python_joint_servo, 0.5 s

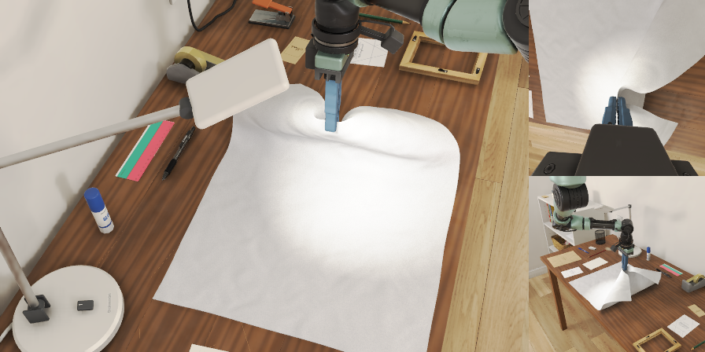R joints -40 60 112 109 -47 -87 -34, 386 -114 879, 11 11 -99, -69 -71 -15, 2. Torso joints 720. Camera 738 526 1593, -22 -62 -75, -90 42 -8
arm.servo_j([-0.703, 1.041, 1.952, 1.902, -0.814, -1.514, -0.588])
arm.gripper.move(0.002)
torso.move(0.720)

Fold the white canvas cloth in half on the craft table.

arm.servo_j([-0.750, 1.029, 1.988, 1.552, -0.779, -1.265, -0.335])
arm.gripper.move(0.001)
